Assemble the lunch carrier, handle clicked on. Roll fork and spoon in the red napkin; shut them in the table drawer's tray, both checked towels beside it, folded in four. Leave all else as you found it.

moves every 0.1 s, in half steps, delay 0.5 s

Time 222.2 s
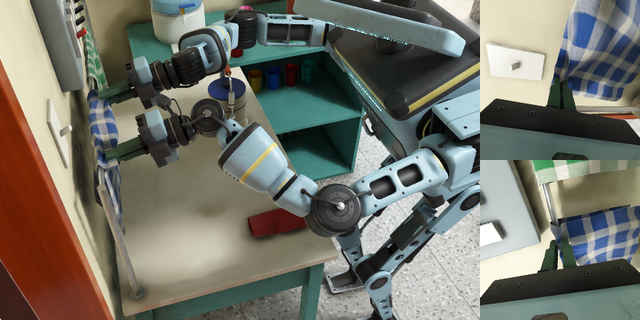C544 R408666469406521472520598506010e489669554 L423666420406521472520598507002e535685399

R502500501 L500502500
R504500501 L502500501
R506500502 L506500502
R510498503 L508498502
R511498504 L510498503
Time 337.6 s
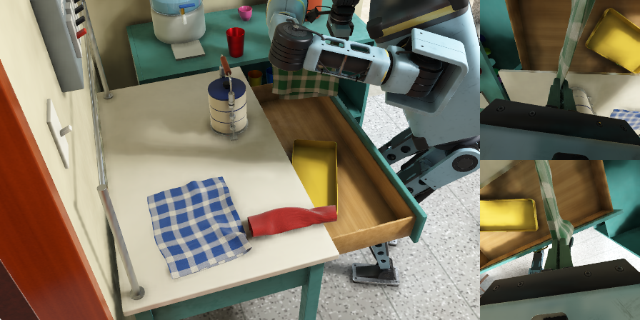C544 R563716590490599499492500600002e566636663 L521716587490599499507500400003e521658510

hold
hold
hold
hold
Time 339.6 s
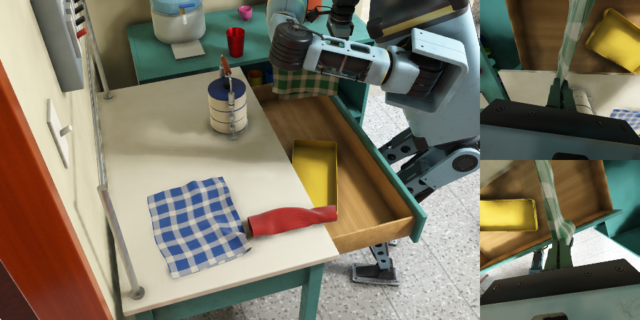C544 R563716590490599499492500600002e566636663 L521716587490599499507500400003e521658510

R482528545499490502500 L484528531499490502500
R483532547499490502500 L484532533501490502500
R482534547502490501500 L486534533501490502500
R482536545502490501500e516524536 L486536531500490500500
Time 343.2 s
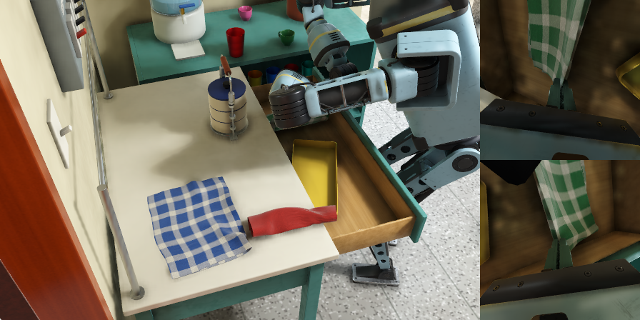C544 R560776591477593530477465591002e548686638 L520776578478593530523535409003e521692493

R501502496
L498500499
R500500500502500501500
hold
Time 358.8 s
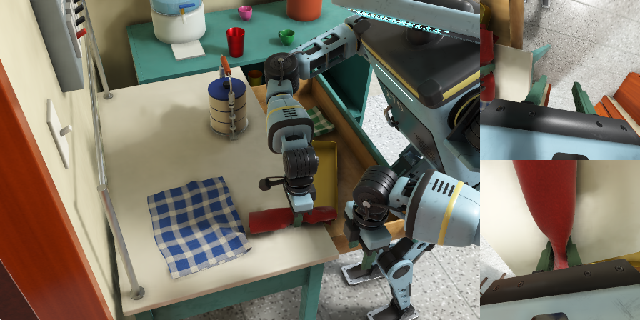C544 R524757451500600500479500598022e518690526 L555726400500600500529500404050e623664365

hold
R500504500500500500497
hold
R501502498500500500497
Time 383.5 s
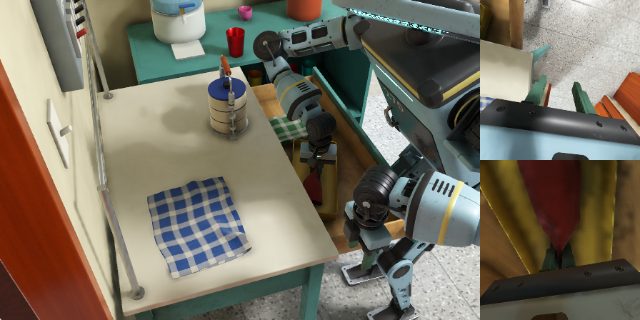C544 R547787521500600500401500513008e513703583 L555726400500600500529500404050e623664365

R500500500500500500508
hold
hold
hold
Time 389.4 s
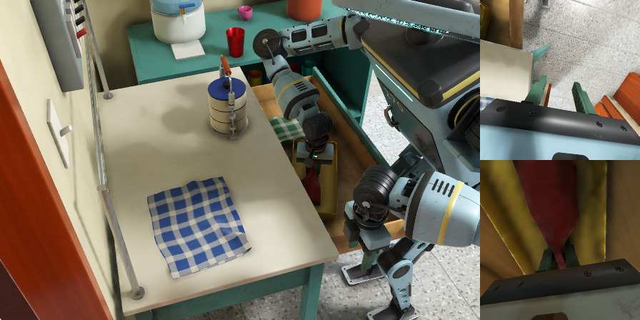C544 R545787521500600500401500513016e512702584 L555726400500600500529500404050e623664365

hold
hold
hold
hold
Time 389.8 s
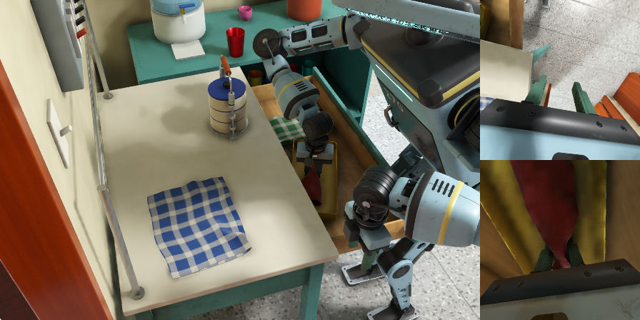C544 R545787521500600500401500513026e512702584 L555726400500600500529500404050e623664365

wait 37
R500500500500500500510
hold
hold
hold
R500498500500500500510
hold
hold
hold
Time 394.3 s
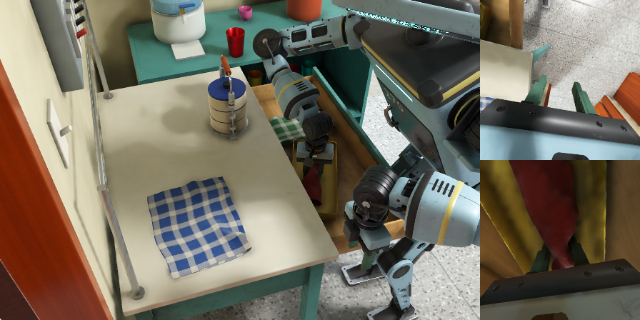C544 R545787521500600500401500513036e512702584 L555726400500600500529500404050e623664365

R500500500500500500512
R500498500
hold
hold
hold
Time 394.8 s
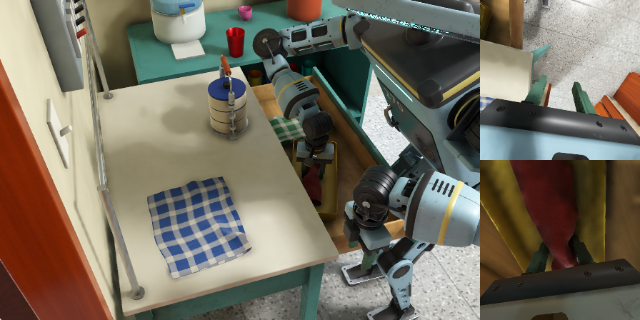C544 R545786521500600500401500513046e512702584 L555726400500600500529500404050e623664365

hold
hold
hold
hold
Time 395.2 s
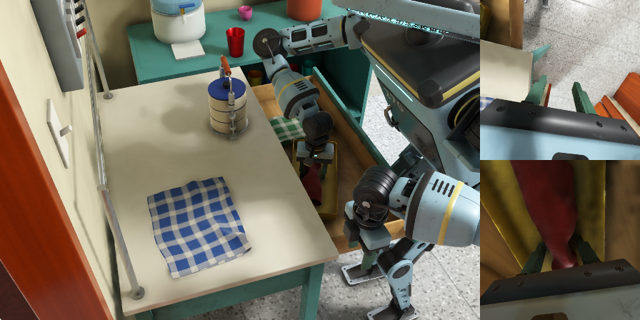C544 R545786521500600500401500513058e512701584 L555726400500600500529500404050e623664365

hold
R500490500
R500478500
R498464499
R498456499
R499452496
R501452490500502500500
R501454484500506500500
R502456480500506500500
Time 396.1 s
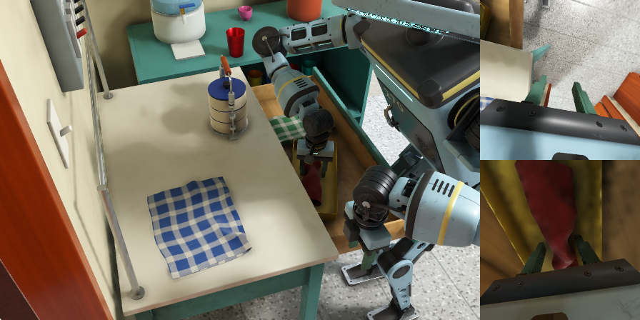C544 R545783521500600500401500513058e512700584 L555726400500600500529500404050e623664365

R501456477502506501500
R499456477500506500500
R501458475500506500500
R501460477501506498500
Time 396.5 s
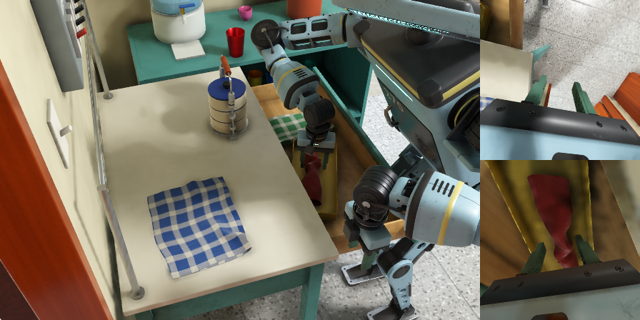C544 R545774520500600500401500514058e511695585 L555726400500600500529500404050e623664365

R500466481500506500500
R500476485500504500500
R500488492
R501496498
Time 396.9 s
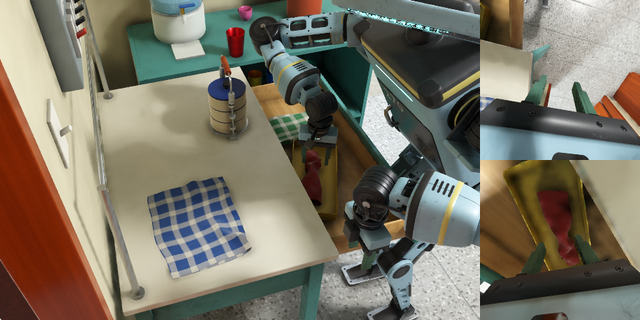C544 R545763515499600500402500519058e509690580 L555726400500600500529500404050e623664365

hold
hold
R494486492500506500492
R489468480500514500500
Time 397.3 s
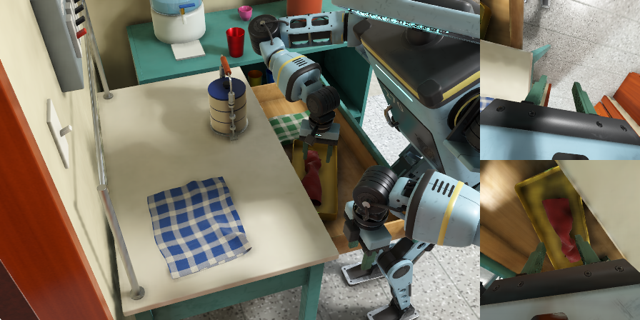C544 R545756511500600500403500522058e508687576 L555726400500600500529500404050e623664365

R482452469500520500500e496468480
R474442461500524500500e495460475
R467446452500528500500
R461460448500530500500
R453474448500532500500
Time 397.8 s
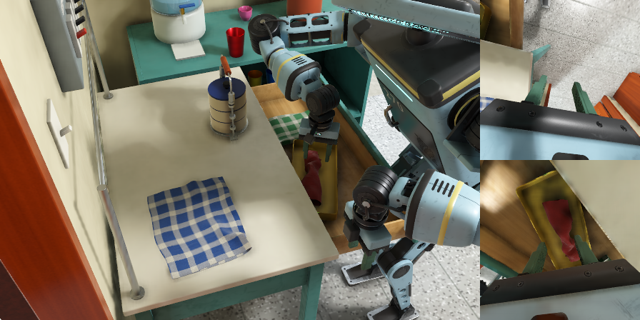C544 R544754509500600500403500526050e508686576 L555726400500600500529500404050e623664365

R447486448500532500500
R442492445498530501500
R439494446498530501500
R437494447499528504500
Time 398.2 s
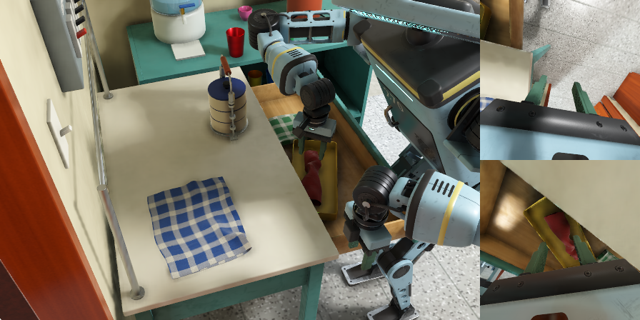C544 R538743500500600500410500544050e507679571 L555726400500600500529500404050e623664365

R435496447499528504500
R432496448497526503500e504492459
R432498450497526503500
R431498452496524505500
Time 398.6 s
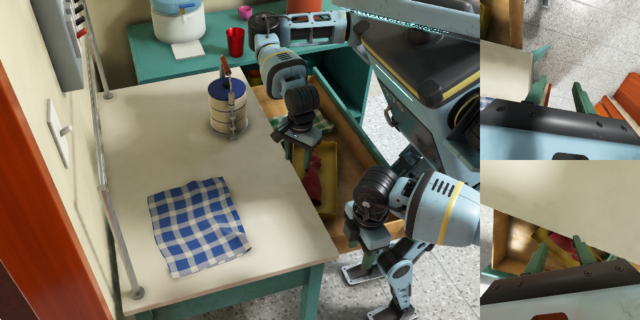C544 R526740489500600500423500564050e506677564 L555726400500600500529500404050e623664365

R431500454496524505500
R430504456496524505500
R428510455496524505500
R430516456496522505500
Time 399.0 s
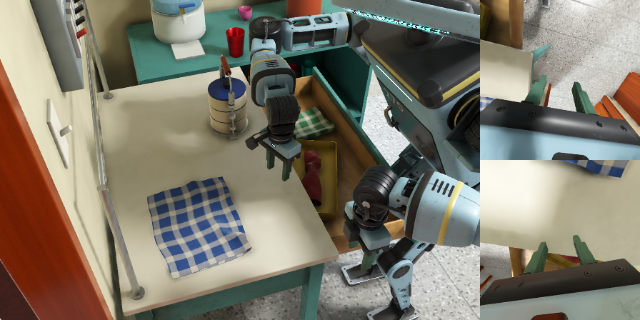C544 R511739477497600499438499578050e507677555 L555727400500600500529500404050e623664365

R431522458496520505500
R432532462498514506500
R437540468499508504500
R456542480
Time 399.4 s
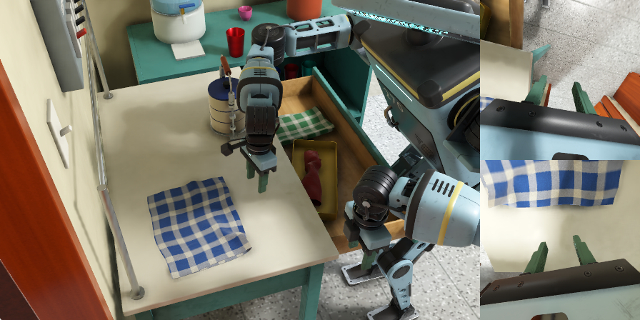C544 R496739468494600498453499588050e509677546 L555726400500600500529500404050e623664365

R474538490499502502500
R489524496
hold
hold
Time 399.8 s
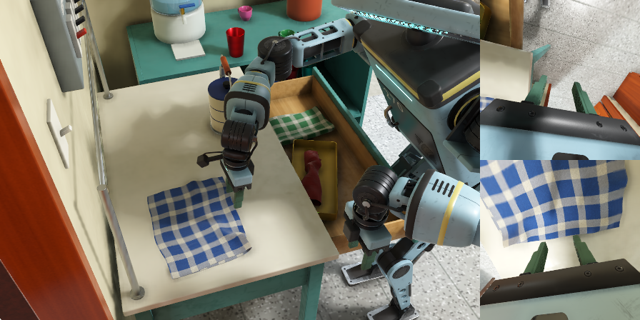C544 R483744460491600498465499594050e513681533 L555726400500600500529500404050e623664365

hold
R498508499
R498516499
R500520500
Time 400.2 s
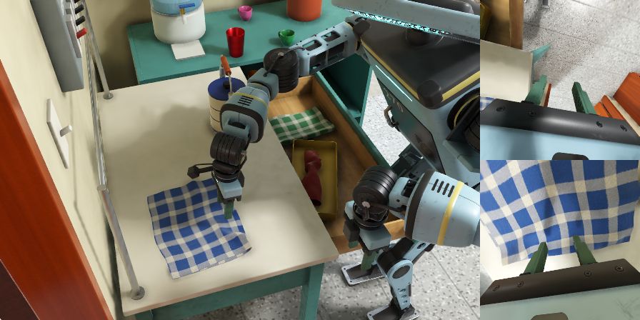C544 R476751457490599497467499594050e517686526 L555726400500600500529500404050e623664365

R500518500
hold
R500502500
hold
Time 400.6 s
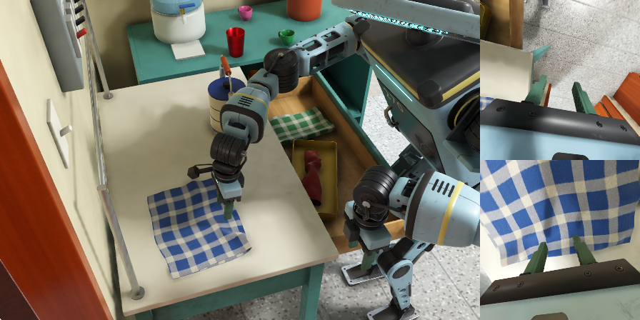C544 R476752457490599497467499594050e517686526 L555726400500600500529500404050e623664365

hold
R500502500
R500504500
R500506500
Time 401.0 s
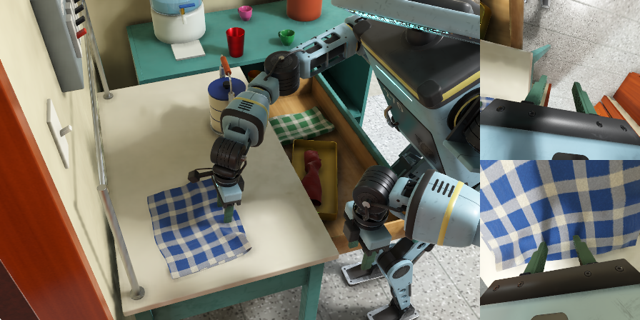C544 R476755457490599497467499594050e518688525 L555726400500600500529500404050e623664365

R500508500
R500508500
R498508499
R498508499500500500493
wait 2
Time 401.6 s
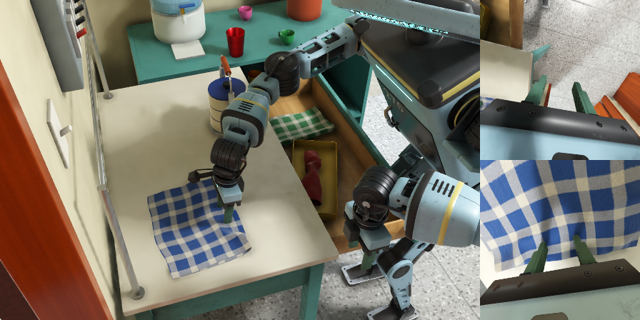C544 R476756457490599497467499594050e518688525 L555726400500600500529500404050e623664365

hold
R499508502500500500495
hold
hold
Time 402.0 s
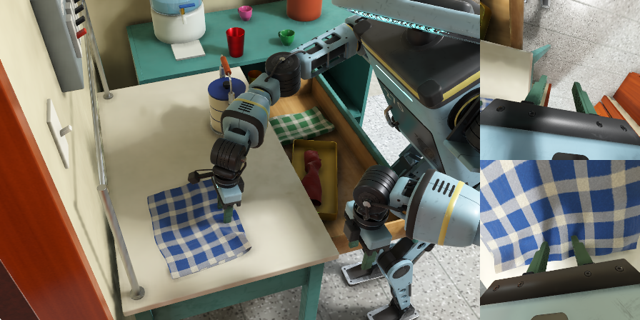C544 R476756457490599497467499594044e518688525 L555726400499600500529500404050e623664365

hold
R500510500500500500494
hold
R500508500
hold
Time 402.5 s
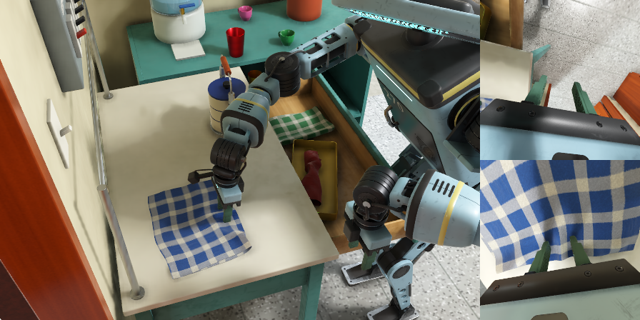C544 R476756457490599497466499594039e518688525 L555726400499600500529500404050e623664365

R499508502500500500494
hold
hold
hold
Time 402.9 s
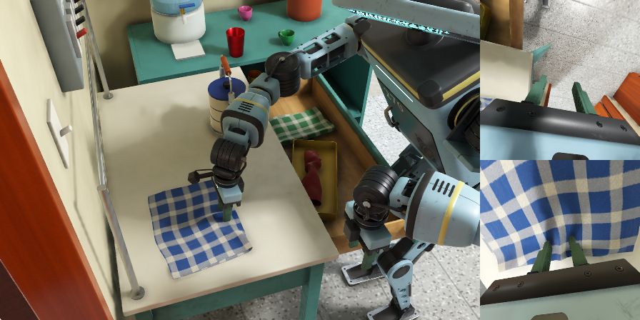C544 R476756457490599497466499594033e518688525 L555726400499600500529500404050e623664365

R500508500500500500494
hold
hold
hold
R500510500500500500494
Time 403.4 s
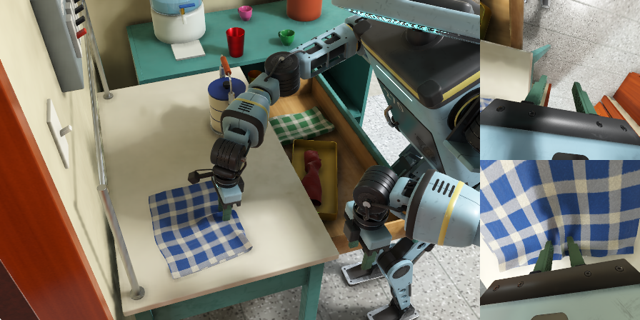C544 R476756457490599497466500594028e518688525 L555726400499600500529500404050e623664365

R500508500
hold
hold
R500508500500500500494
hold
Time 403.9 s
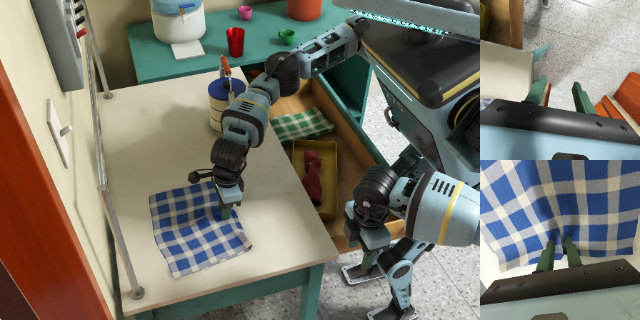C544 R476756457490599497466500594022e518688525 L555726400499600500529500404050e623664365

hold
hold
R500508500501500498494
R500508500501500498494
R502508501500500500500
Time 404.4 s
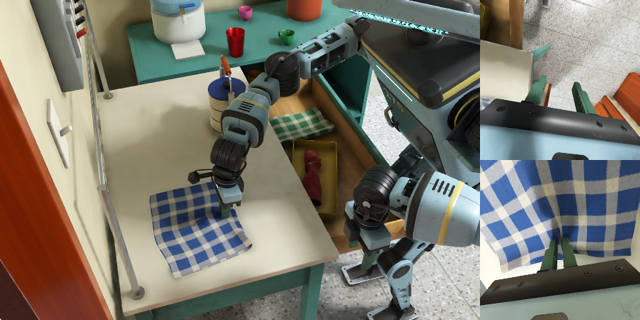C544 R476756457490599497466500594011e518688525 L555726400499600500529500404050e623664365

hold
hold
hold
hold
hold
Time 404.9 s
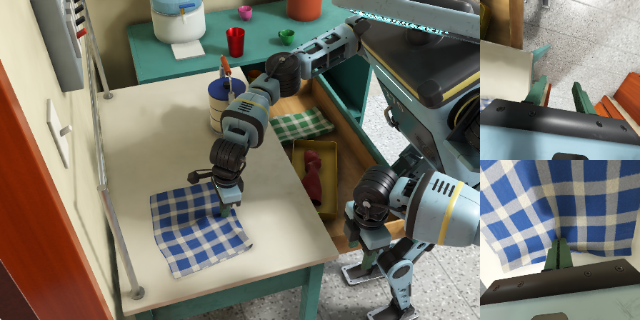C544 R475756457490599497466500594003e518688524 L555726400499600500529500404050e623664365

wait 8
R500510500
hold
R501508502
hold
hold
hold
hold
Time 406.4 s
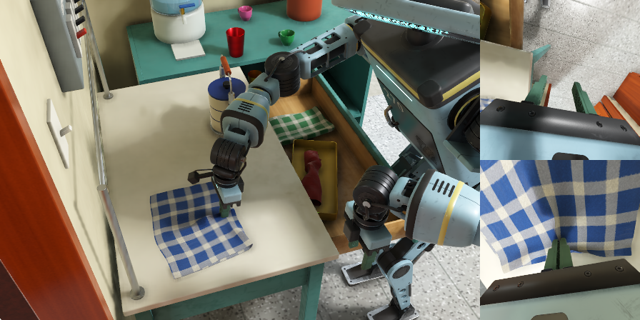C544 R475756457490599497466500594003e518688525 L555726400499600500529500404050e623664365

hold
R500510500
hold
R502508501
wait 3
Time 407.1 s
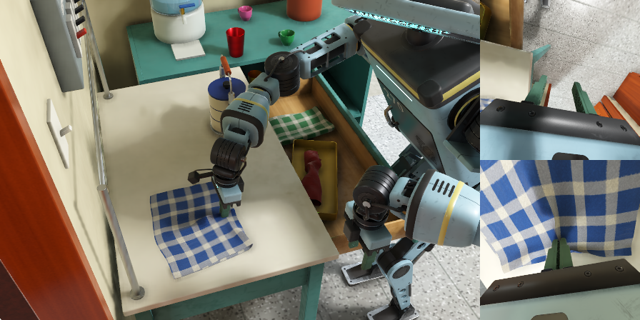C544 R476756457490599497466500594003e518688525 L555726400499600500529500404050e623664365

hold
hold
R500510500
hold
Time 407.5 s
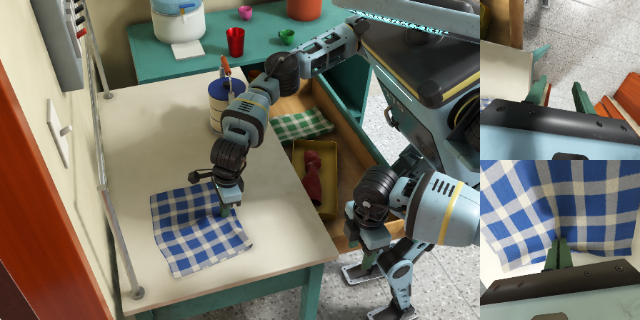C544 R476756457490599497466500594003e518688525 L555726400499600500529500404050e623664365

R502508501
hold
hold
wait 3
R500510500
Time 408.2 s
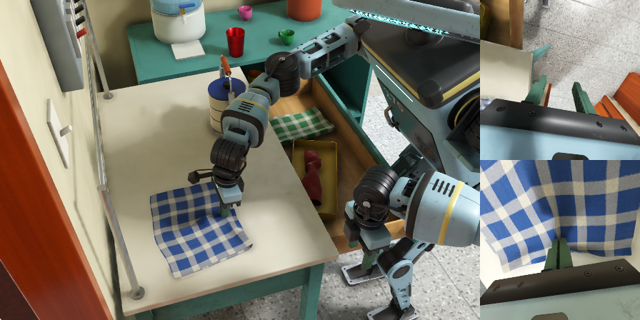C544 R476756457490599497466500594003e518688525 L555726400499600500529500404050e623664365

hold
R502508501
hold
hold
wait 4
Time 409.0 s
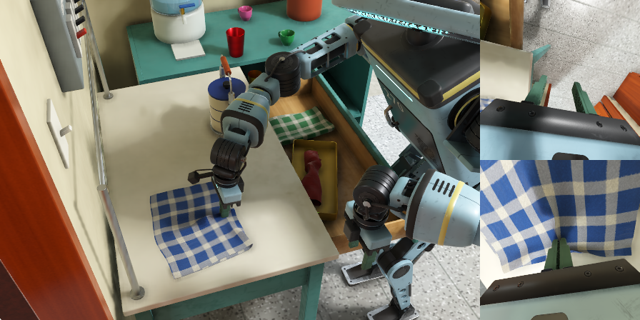C544 R476756457490599497466500594003e518688525 L555726400499600500529500404050e623664365

R500510500
hold
R502508501
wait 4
R502498501500500500497
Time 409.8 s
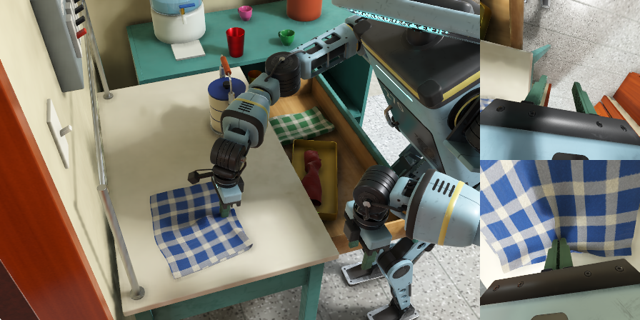C544 R476756457490599497466500594003e518688525 L555726400499600500529500404050e623664365

R502496501
R504492501
R505486504500500500505
R503488503
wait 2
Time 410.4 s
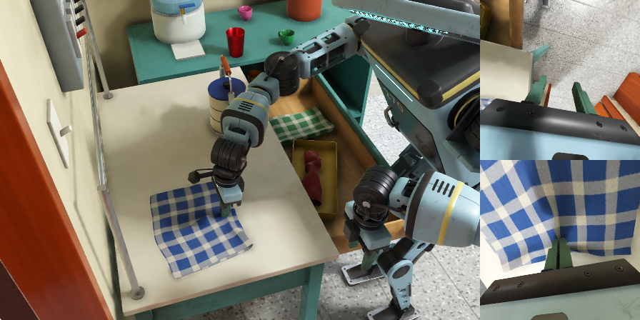C544 R476756457490599497466500594002e518688525 L555726400500600500529500404050e623664365

hold
hold
R508500502 L480502502
R517498505 L457504504
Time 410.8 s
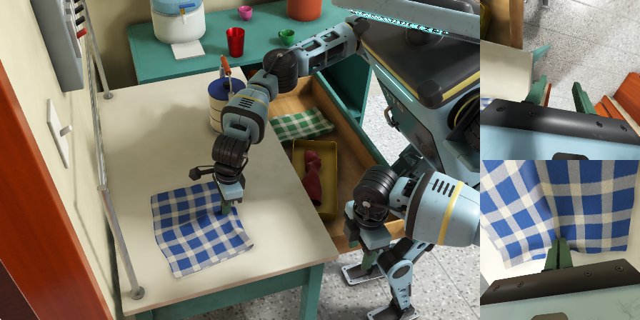C544 R476754458490599497466500594002e517687527 L555726400499600500529500404050e623664365

R526496510 L433506507499498498500
R532496512 L417506510
R536496511 L409508516500498500500e413486526
R538498512500500500500 L410510521499498502500e415490531
R538498512499500502500 L413512526499498502500e416496535
R538500514 L415514531500498500500e419498540
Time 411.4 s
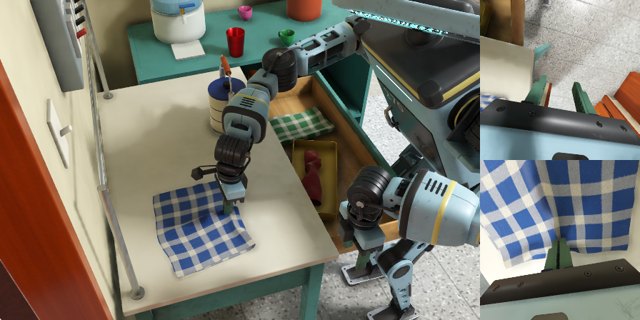C544 R478753458490599497466499594002e516687529 L550727401500600500529500404050e619663365

R536496511499498502500 L416512537499498502500
R538502514 L420516543499496502500
R536498511 L421516547
R538500512500500500500 L424518550500498500500
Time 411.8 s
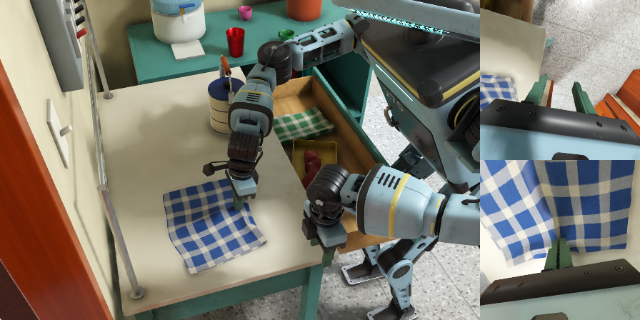C544 R486752460489599497466500594002e513685535 L531729404500600500531500405050e600660371

R536500511499500502500 L429520554500496500500e431514562
R536500511 L432520559e438514565
R538500512499498502500 L439520563499498502500e442518566
R538502514 L445524569e448522568
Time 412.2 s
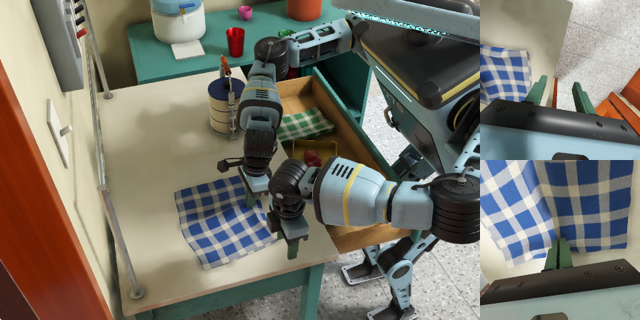C544 R493753463488599496466499594002e511685540 L515732411501600500532500405050e582661381

R538498512 L452522575e454520569
R538500512499500502500 L461524580e457520571
R538500512 L467526582e464522571
R534500512501500502500 L470526579e468524572
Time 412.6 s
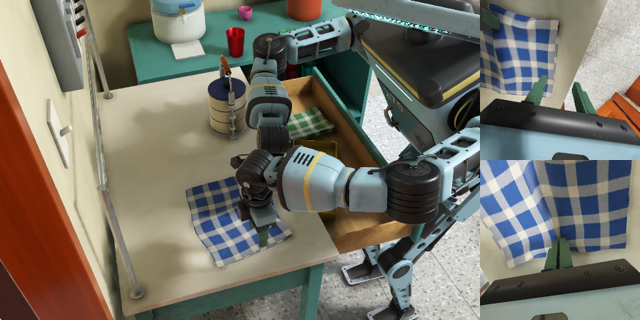C544 R502752465487599496466499594002e510684543 L497736424501600500535500406050e567665394

R529500509 L476520566
R521500506 L483514547
R511500504500498500500 L491508522
L498502508
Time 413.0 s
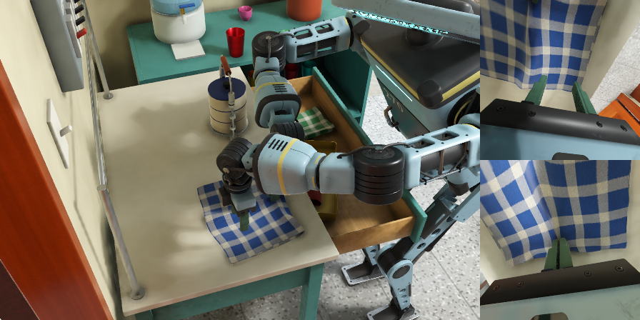C544 R511752468485599495465499594002e509683545 L487741440500600500535500406050e556670410

L500500500
hold
hold
hold
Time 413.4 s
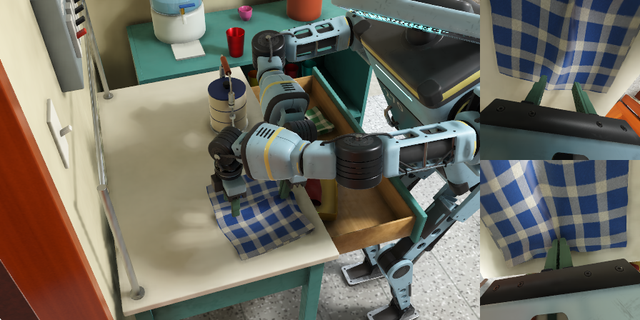C544 R517752470484599496465498594002e509683546 L482746455500600500535500406050e551674424

L502506499500498500500
L502512499
L505520497500498500500
L507526498500496500500
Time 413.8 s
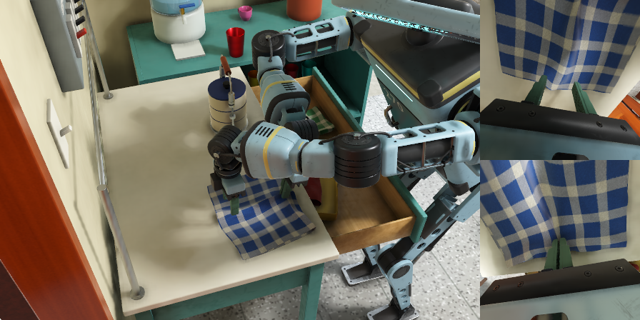C544 R517752470484599496464498593002e509683546 L482746456500600500535500406050e550675424

L507528498
L505528497500498500500
L505522497500496500500
L505516497
hold
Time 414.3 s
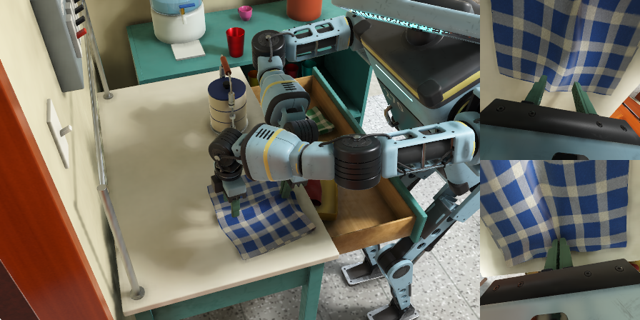C544 R517752470484599496464498593002e509683546 L482748455500600500536500407050e551676424

hold
hold
L500502500
L500506500
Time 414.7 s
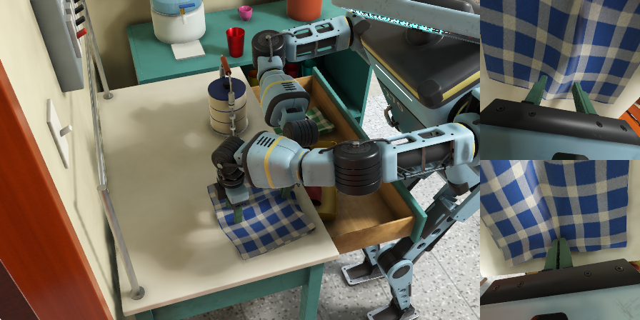C544 R517752470484599496464498593002e509683546 L484754455500600500539500408050e551679423

L500508500
L500508500
L500508500
L500508500
L500508500500500500493
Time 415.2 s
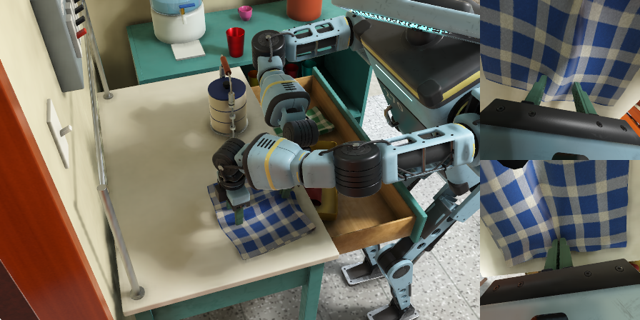C544 R517752470484599496464498593002e509683546 L484755455500600500539500408050e551679422

hold
hold
hold
L500508500500500500495
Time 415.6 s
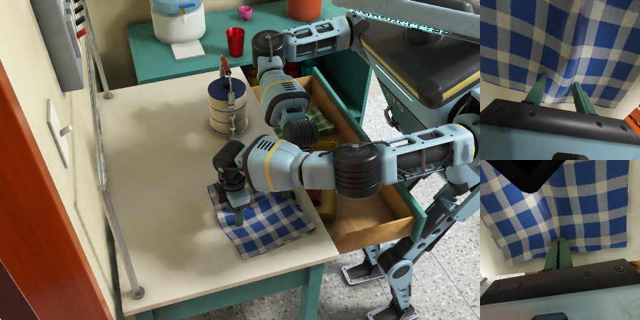C544 R517752470484599496464498593002e509683546 L484757455500600500539500408050e551680423

hold
hold
hold
L501508498500500500494
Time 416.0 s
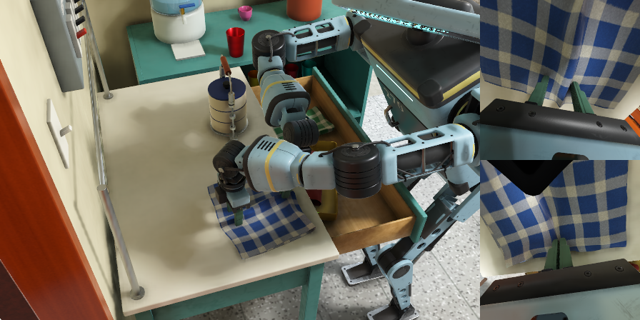C544 R518752470484599496464498593002e509683546 L484757455500600500539500408043e551681423

hold
L501506498
hold
L501508498501500498494
hold
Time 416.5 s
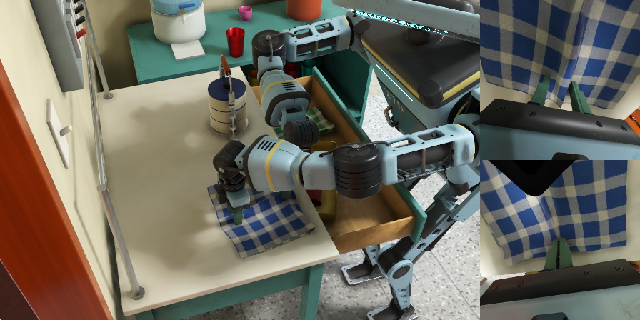C544 R518752470484599496464498593002e509683546 L484757455500600500539500408038e551681423

hold
hold
L500508500498500499495
hold
hold
